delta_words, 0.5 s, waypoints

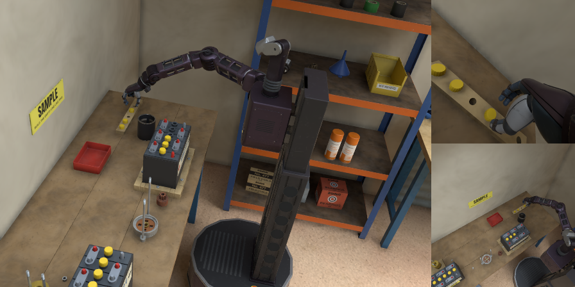R -250 1166 1819, 0 100 0, -99 0 15, 36, tips 13 15 104, 20 64 105, 5 63 106, -9 34 55, -18 33 50. Base. Camera 2011, 8 59 80, 99 -13 0

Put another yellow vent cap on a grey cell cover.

R left 1 down 33 near 1 tipaway 0 open 1t500500500i500499500r500500499l500500500 B500500500
